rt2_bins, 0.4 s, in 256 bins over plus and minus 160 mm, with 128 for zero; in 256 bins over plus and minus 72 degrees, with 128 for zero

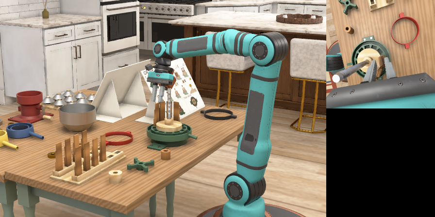R 501 -103 186, 3 33 -94, 99 -15 -2, 23. Camera -358 1987 798, 35 -89 -28, -93 -37 0

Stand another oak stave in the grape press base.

0 138 188 150 128 128 128 202
